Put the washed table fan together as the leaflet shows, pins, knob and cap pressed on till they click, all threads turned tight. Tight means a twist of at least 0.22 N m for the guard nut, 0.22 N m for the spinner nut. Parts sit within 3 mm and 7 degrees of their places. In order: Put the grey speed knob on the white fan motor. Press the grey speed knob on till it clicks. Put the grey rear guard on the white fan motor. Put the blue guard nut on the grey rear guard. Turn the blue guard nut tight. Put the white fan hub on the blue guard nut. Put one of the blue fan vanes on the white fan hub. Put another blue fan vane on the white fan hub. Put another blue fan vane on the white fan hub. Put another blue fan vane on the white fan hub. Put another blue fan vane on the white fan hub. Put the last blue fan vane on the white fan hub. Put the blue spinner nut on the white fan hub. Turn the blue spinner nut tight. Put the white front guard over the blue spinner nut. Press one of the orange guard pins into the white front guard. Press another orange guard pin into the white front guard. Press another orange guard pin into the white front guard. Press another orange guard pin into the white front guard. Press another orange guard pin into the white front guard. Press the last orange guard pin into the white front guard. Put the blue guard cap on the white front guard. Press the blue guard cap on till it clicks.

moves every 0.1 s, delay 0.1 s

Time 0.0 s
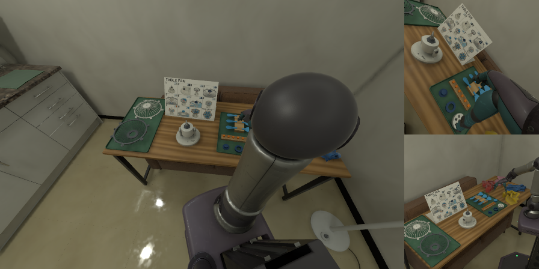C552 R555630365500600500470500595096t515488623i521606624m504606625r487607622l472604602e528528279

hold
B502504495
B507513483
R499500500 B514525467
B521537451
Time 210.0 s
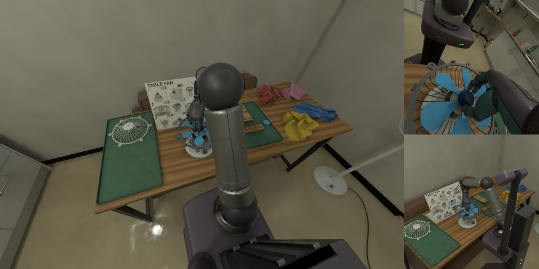C552 R496629366500600500466500406037t515521625i524572625m506573625r490540566l479539560e509541314

R501500500t500506500i500495500m500495500
R501501500
Ri500495500m500495500
R501501499500502500500t500505500i500495500m500495500
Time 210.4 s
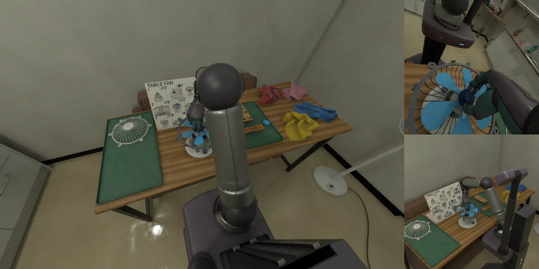C552 R496629366500600500466500406028t515526625i524568625m506568625r490540566l479539560e509541314

R501500499500512500500t500502500i500495500m500495500
R501500499500525500500t500500499i500494500m500495500
R501501499501542500500t500507498i500498499m500498499
R501501500501556500500t501515496i499495498m500495497r500500498l501501498
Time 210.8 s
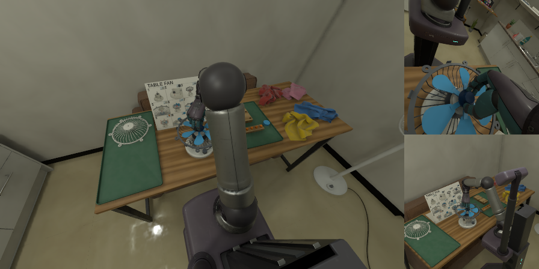C552 R496629366500600500450500413025t515525625i524565626m506565626r490540566l479539560e510541314

R501501500501565500500t503523493i498493497m500493496r500500497e512482468
R501500500500569501500i498491498m500492497r500500497l501500497
R500500499500569501500i498491497r500500497l500500497
R500500499501569500500t503520494r500500497
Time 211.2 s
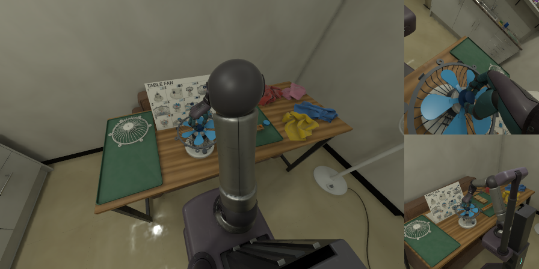C552 R496630366500600500404500473022t514528624i524565625m506565625r490540563l479539557e514535304

R500500499501569500500r500500497l500500498
R500500499501567500500r500500497l500501498
R500500499501557500500
R500500499500546500500t504520494i499491498r500501497l500501498
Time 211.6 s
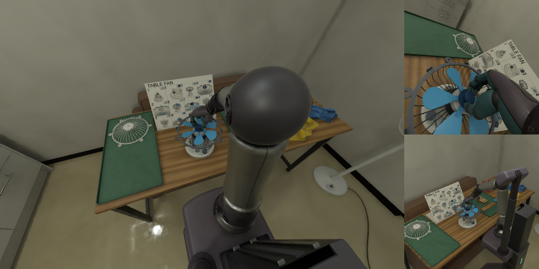C552 R496630366500600500419500559022t514528624i524565625m506564625r490540559l479540554e522528281

R500500499500537500500
R500501499500534500500l500501498
R499501499501530499500t504521494r500501499l500501498
R499501499501526499500
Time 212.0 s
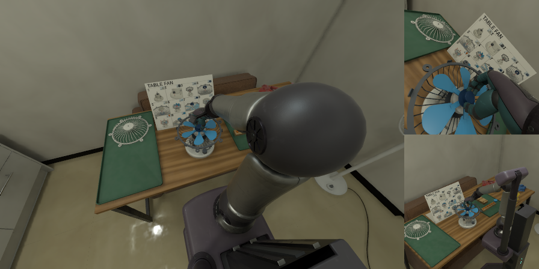C552 R496630366500600499448500585022t515528624i524565625m506564625r490541557l478541552e525528274

R499500500500523500500
R499500500500522500500t504520494r499501499
R499500500500522500500
R499500500500522499500
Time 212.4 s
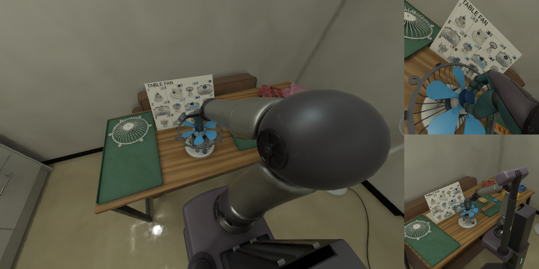C552 R496630366499600500474500597022t515528624i524565625m506565625r490542556l478542551e528528271

R499501500500525499500
R499500500500529499500
R500500501500532499500
R500500501500534499500
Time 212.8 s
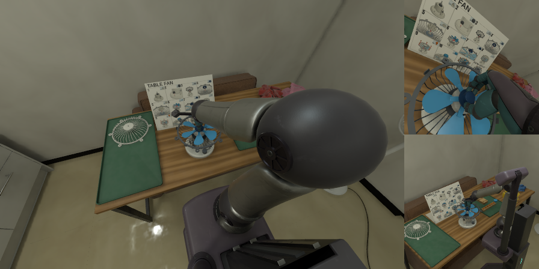C552 R496630366499600500506500600022t515528624i524565625m506565625r490542556l478542551e527528271

R500500501500542499500
R500500501500554499500
R500500501500563499500e455507531
R500500501500568499500
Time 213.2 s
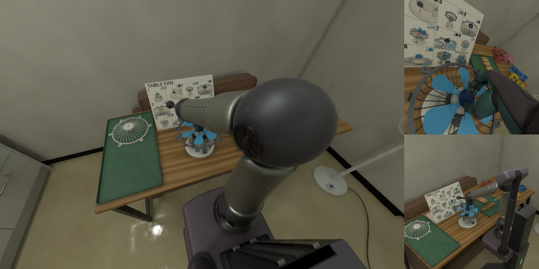C552 R496630366499600500557500582022t515528624i524565625m506565625r490542556l478542551e521528277

R500500501500569499500
R501500501499569500500
R501500501499569500500
R501500501499568500500
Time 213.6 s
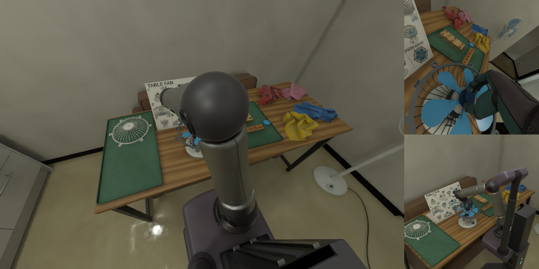C552 R496630366500600501599500514022t514528624i524565625m506565625r490542556l478542551e505533289

R501500501499561500500t506521494r500501499
R501500500499551500500
R501500500499534500500
hold
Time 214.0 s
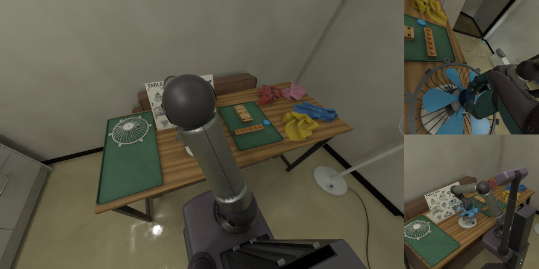C552 R496630366500600500584500446022t515528624i524565625m506565625r490543556l478542551e494540301

hold
R502500500500501501500
hold
Rt504518495
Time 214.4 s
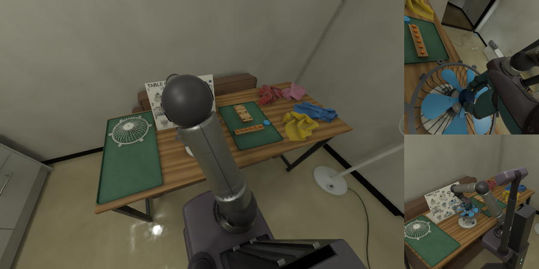C552 R496630366500600500579500438022t516528624i524565625m506565625r490543556l478542551e493542304

Rt502508498i499496499m500496499
R502499500t500499500i500501500m500501500
Rt500498500i500503500m500503500
Rt500496500i500505500m500505500
Rt500494500i500507500m500507500r500498502l500499501
Ri500505500r500498506l501498505
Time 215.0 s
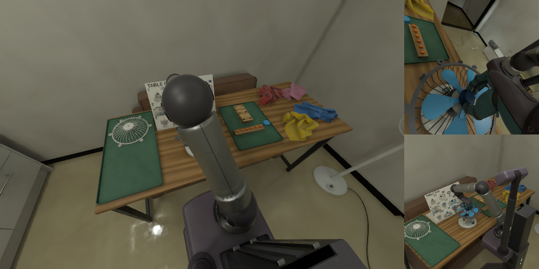C552 R496630366500600500579500438029t515525625i524569625m506569625r490543556l478542551e493541303

Rt500497500i499502500m500503500r500499505l500499504
Rr500500503l501498504
R501499500500494500500m500499500r500500505l501498503
R501498500500485500500t500501500l501499503
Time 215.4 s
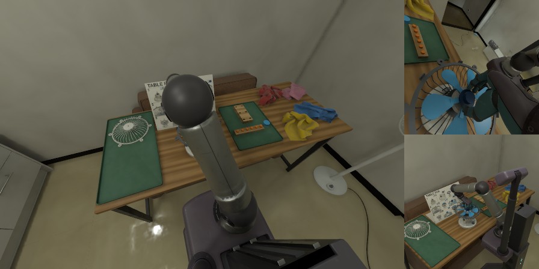C552 R496630366500600500579500439037t515521624i524573625m506573625r490541561l478539556e493541303

R501498499500467500500
R501498499500449500500r500500502l500500501
R501499499500435500500l500500501
R501499499501429500500l500500501
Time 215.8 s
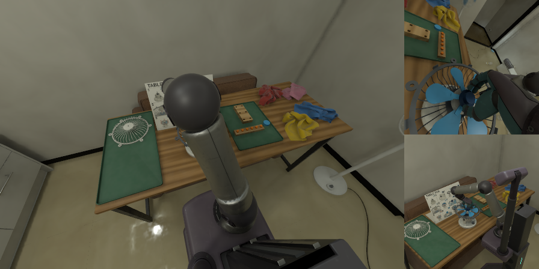C552 R496629366500600500597500478036t515522625i523572625m506572625r490540566l479539558e496538298

R501499499501428500500
R500499499501427500500
R500499499500427500500
R500500499500428500500
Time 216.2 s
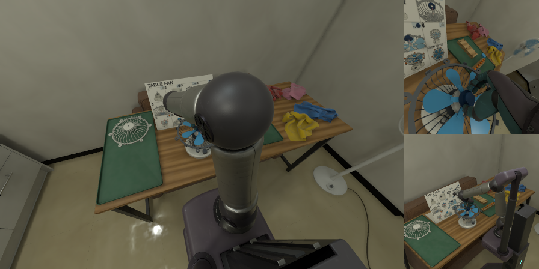C552 R496629366500600500580500561036t515522625i523572625m506572625r490540566l479539559e510530284

R501500499501438500500
R501499499501452500500
R501499499501463500500
R501499499500468501500
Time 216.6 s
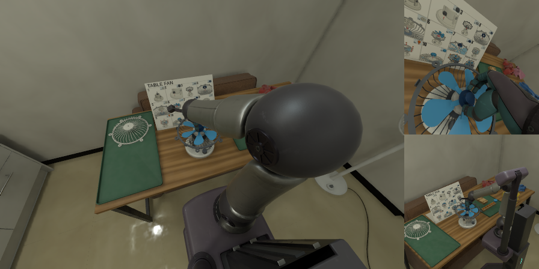C552 R495629366500600499515500599036t515522625i523572625m506572625r490540566l479539559e526528273

R501500499500470501500
R502499500500473501500
R501499500501475500500
R502499500501477500500
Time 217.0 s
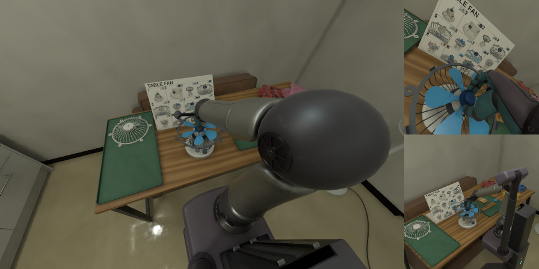C552 R496629366500600499485501599036t515522625i523572625m506572625r490540566l479539559e528528271

R501500500501477500500
R501500500500477500500
R501499500500477500500
R500499499500474500500
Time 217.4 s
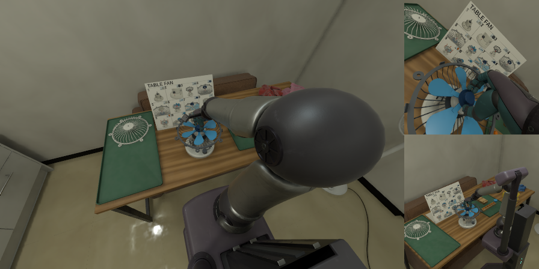C552 R496630366500600500459501591036t515522625i523572625m506572625r490540566l479539559e527528272

R500499499500469500500
R500499500501464501500
R500499501501462501500
R500499500501453501500
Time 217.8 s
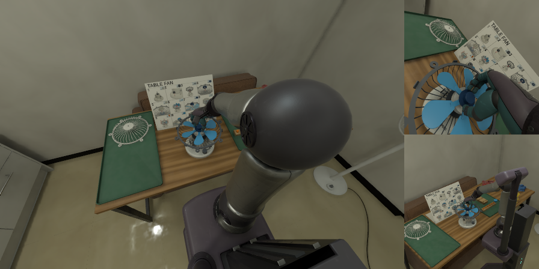C552 R496629366500600500428501569036t515522625i523572625m506572625r490540566l479539559e524528276

R500499500500442500500
R501499500500433500500
R502500500499429501500e478519561
R502500499499427501500
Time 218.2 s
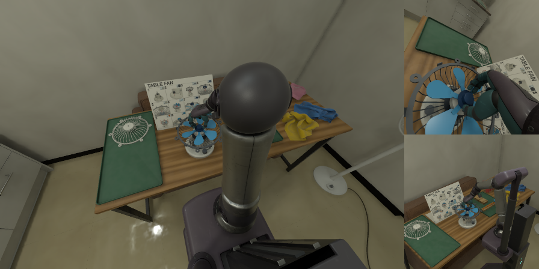C552 R496629366501600501400501507036t515522625i523572625m506572625r490540566l479539559e517530291

R502501498499427500500
R502500498499435500500
R502500499499447500500
R501500499500465500500
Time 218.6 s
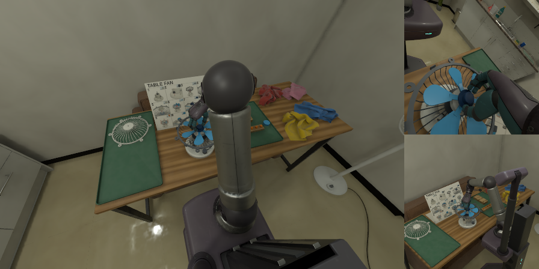C552 R496629366500600500428500431036t515522625i523572625m506572625r490540566l479539559e512537308

R501500499500482500500
hold
hold
hold
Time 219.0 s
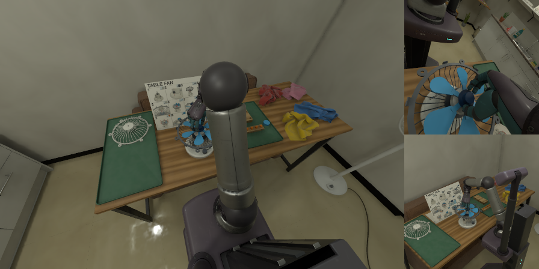C552 R496629366499600500446500416036t515522625i523572625m506572625r490540566l479539559e511540312

R500501500t500505500i500496500m500495500
R501502500
Rt500505500i500495500m500495500
R501501499500501500500t500505500i500495500m501495500
R501500499500510500500t499500500m501495500e498498497
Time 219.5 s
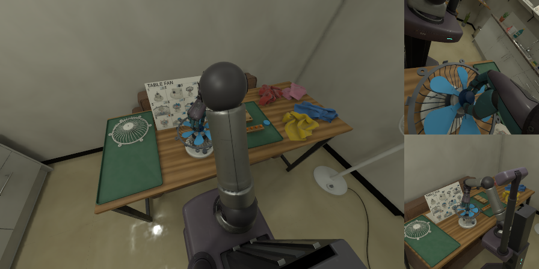C552 R496630366499600500446500416027t515526625i523568625m506567625r490540566l479539559e510540313

R501500499500521500500i500495500m501500500
R501501499501537499500t500507498i500498499m500497499
R501501500501549499500t502519495i499494498m499493497r500500498l500501498
R501501500501557500500t504529490i498490496m499488495r500500497l501500497
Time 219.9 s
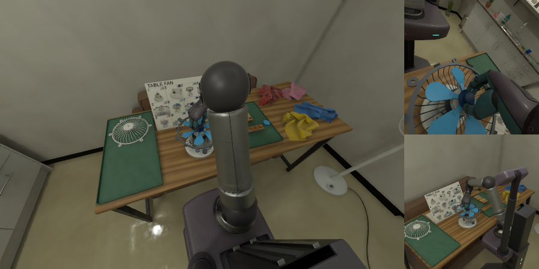C552 R496630366500600500424500435025t514526625i524565625m507566625r490540566l479539559e511539310

R501500500500559500500t505530489i498488496m499487494l501501497
R500500499500560500500i498487496m499488495r500500497l501501498
R500500499500559500500r500500497l501501498
R500500499501556500500l500500498
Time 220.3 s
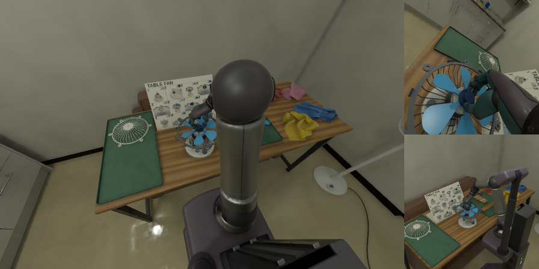C552 R496630366500600500400500501022t515528624i524565625m506564625r490541562l479540556e515533298

R500500499501553500500r500500497l500500498
R499500499501549500500
R499500499501546500500r500501497l500501498
R499500500501539500500
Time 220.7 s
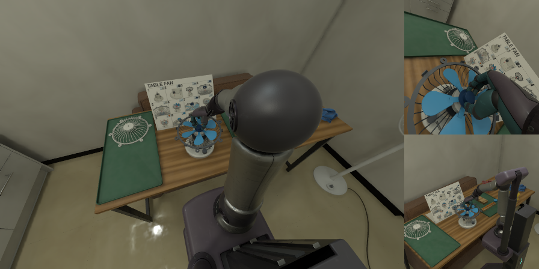C552 R496630366500600500421500561021t514528624i524565625m505564625r490540559l479540553e521529282

R499500500500534500500
R500500500500529499500m500488495r500501498l500501499
R499500500500526499500
R499500500501524499500
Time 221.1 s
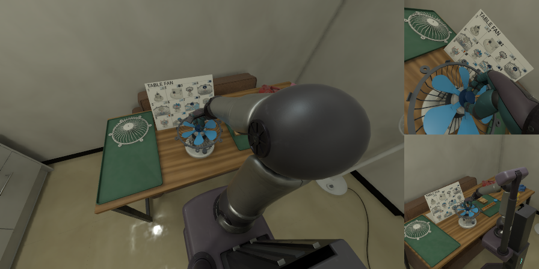C552 R496630366500600500452501588021t514528624i524565625m505564625r490542557l478541552e526528273

R499500500501522500500r499501499
R499500500500522500500
R499500501500522500500
R500500501500524499500
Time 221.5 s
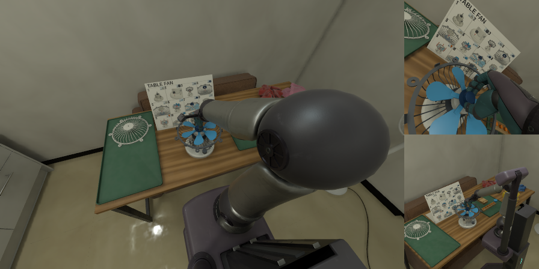C552 R496630366500600500478500598021t514528624i524565625m505564625r490543556l478542551e527528271

R500500501500526499500
R500500501500529499500
R500500501500535499500
R500500501500540499500
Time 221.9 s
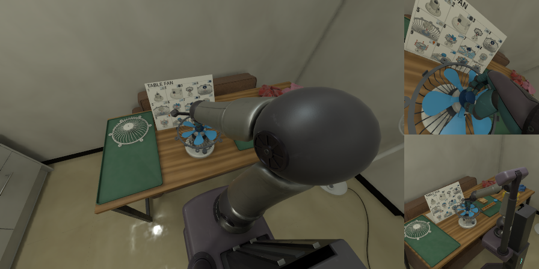C552 R496630366500600500511500599021t514528624i524565625m505564625r490543556l478542551e527528272

R500500501500544499500t507528490
R500500501500545499500e466504519
R501500501500545499500
R501500501500545499500
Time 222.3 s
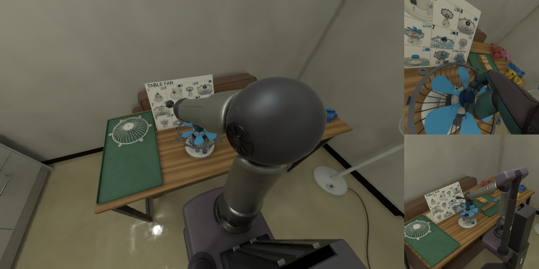C552 R496630366500600500559500581021t514528624i524565625m505564625r490543556l478542551e519528278

R501500501500546499500
R501500502500544499500
R501500502500538499500
R501500501499528499500
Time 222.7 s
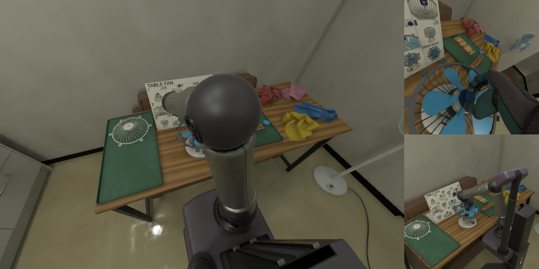C552 R496630366500600500592500539021t514528624i524565625m505564625r490543556l478542551e507531285

R501500501499516500500
hold
R502500500500502500500t509528489
R501499499500499500500
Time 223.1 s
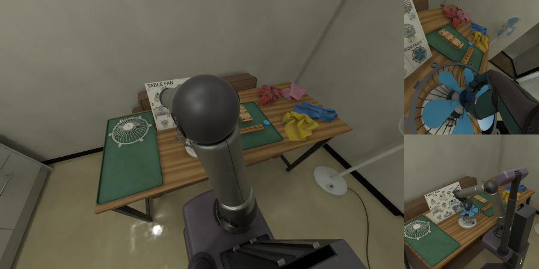C552 R496630366500600500598500521021t512528624i524564625m506565625r490543556l478542551e501533289

hold
Rt510528489m500487495
hold
hold
R502501500500504500500
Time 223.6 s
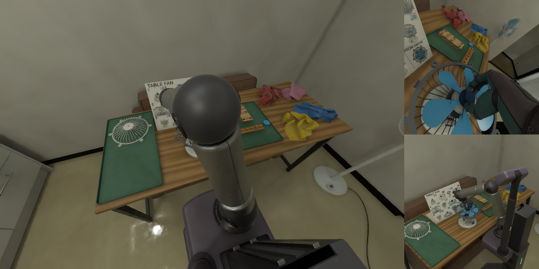C552 R496630366500600500597500523021t513528624i525564625m506565625r490543556l478542551e502533288

R502503500500508500500t510528490i497487496
R502503500500512500500
R501503500500514501500t511529489
R501503500500515501500
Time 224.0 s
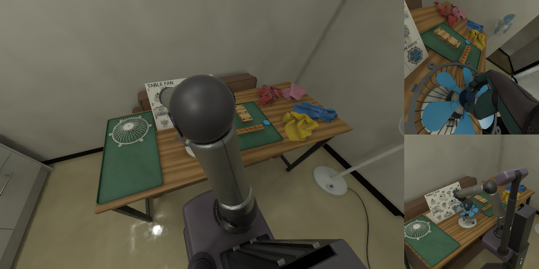C552 R496630366501600500599499514021t513528624i524564625m506564625r490543556l478542551e500534290

R501503499500515501500
R501503499499512500500
R501503499499509500500
R501503499499507501500t512530489
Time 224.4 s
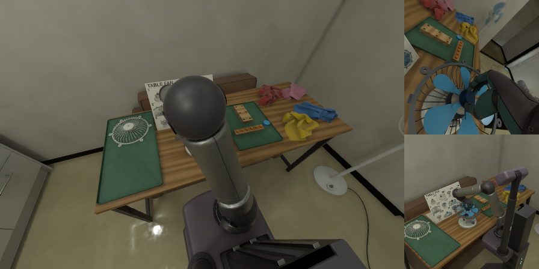C552 R496630366501600500600499499021t513528624i524564625m506565625r490543556l478542551e497536292

R501503499500506501500
R501503500500506501500
R501503500500506500500
R501503500500509500500
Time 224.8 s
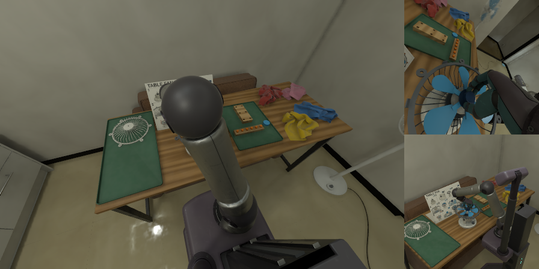C552 R496630366501600500600500492021t515528624i524564625m506564625r490543556l478542551e496536293

R501503500500512500500
R501503500500514501500
R501503501499515501500
R500503501499515501500
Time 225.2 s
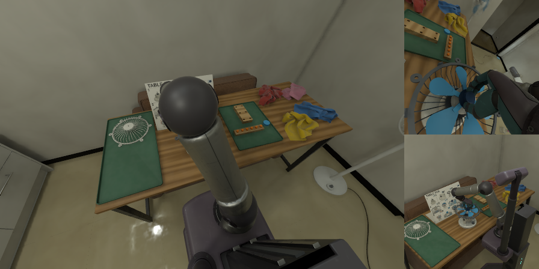C552 R496630366500600500598500479021t515528625i524564625m506564625r490543556l478542551e494538295

R500503501500515500500
R500503500500515500500
R500503500500515501500
R501503500500515501500
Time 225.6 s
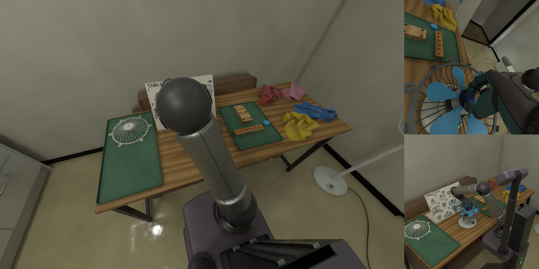C552 R496630366501600500592499462021t514528624i524564625m506564625r490543556l478542551e492540298

R501503500500515501500t512529488
R500503500500512501500
R500503500500509501500
R500503500500507501500
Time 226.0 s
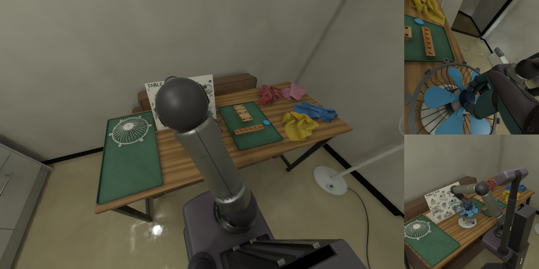C552 R496630366501600500586499448021t514528624i524564625m506565625r490543556l478542551e491542301

R501500500500499500500
hold
hold
hold
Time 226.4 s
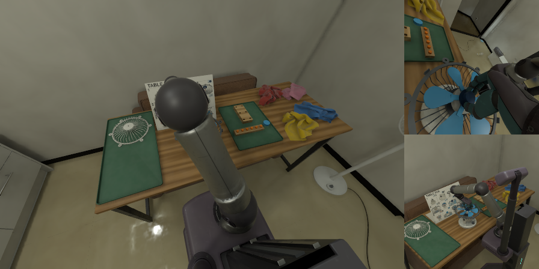C552 R496630366501600499586499449021t515528624i524565625m506565625r490543556l478542551e490542301

hold
R502501499500504500500
R502502499500507500500
R502502499500509501500
R501502499500509501500
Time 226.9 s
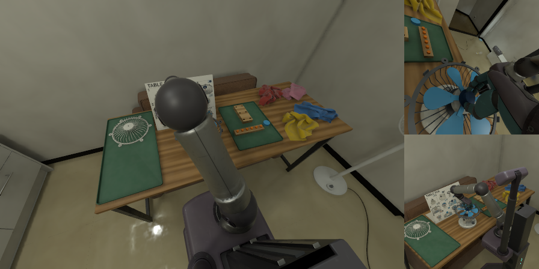C552 R496630366501600499584499445021t514528624i524564625m506564625r490543556l478542551e490542302

Rt513530488
R501502499500504500500
hold
hold
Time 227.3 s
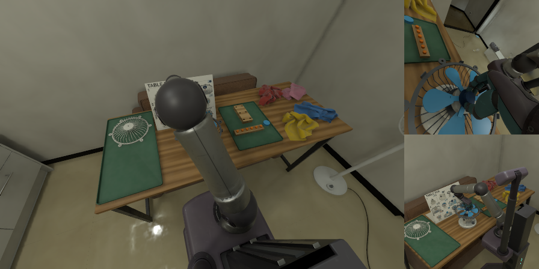C552 R496630366501600499581499441021t513528624i524564625m506565625r490543556l478542551e490543303

Rt511523492i497490497m499490496
R502501499t504508498i499496499m500497499
Rt500499500i500501500m500501500
R501499499t500497500i501503500m500503500
R501493499t501495500i500506500m500505500
R501487499t502492500i500509501m500508501r500500503l501498502
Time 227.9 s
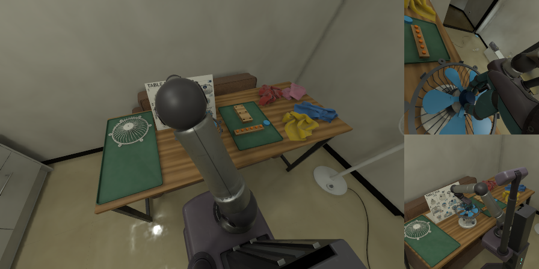C552 R496630366501600499580499440026t513526624i524566625m506567625r490543556l478542551e490543303

R502481499t502495500r500499504l500499503
R502481499t501498500i500502500m500502500r500498507l501498506
R501486499r500499504
Rt500501500r500501503l500500503
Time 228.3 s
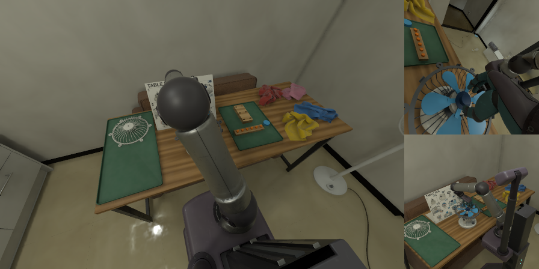C552 R496625366500600499580499440038t515520624i524573625m506573625r490541562l479540556e491541301

Rr500500502l500500502
Rr500500502l500500502
hold
Rr500499501
Rt500497501i499505502m500496498r500499501
Rt500487502i497516503m499483487
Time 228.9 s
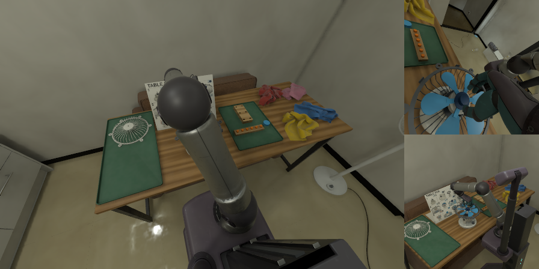C552 R496624366501600499580499440036t515521624i524572625m506572625r490541565l478539559e492541301

Rt500476501i495526501m499476471
Rt501472498i495526497m500477456
Rt501479497i494517496m501488467
Rm501498482
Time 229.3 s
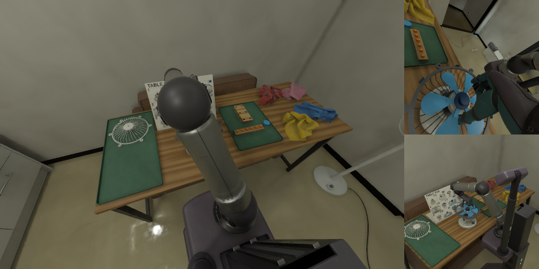C552 R496624366501600499580499440063t515495625i519600626m505545587r490540565l478539559e492541301

Rt500496499m500500493
Rm500500496
hold
Ri501500500m500499503
Ri504501500m499504522
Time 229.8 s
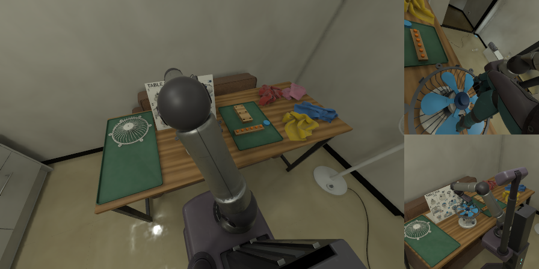C552 R496624366501600499580499440072t515488623i516605624m506544575r490540565l478539559e492541301

Ri506501500m499523542
Ri507502500m500555544
Rm501553528
Rm501540508
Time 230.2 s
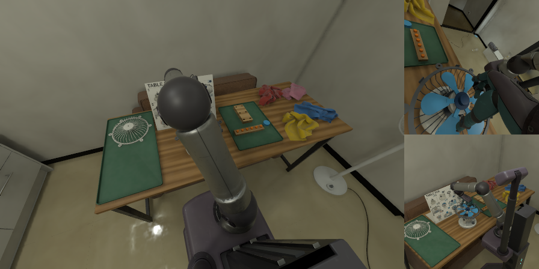C552 R496624366501600499580499440082t515488623i522604625m505565617r490540565l478539559e492541301

Rm501517500
hold
Rt500505501i500492501m500494499
R501500500500496500500t500511501i500485501m500489500
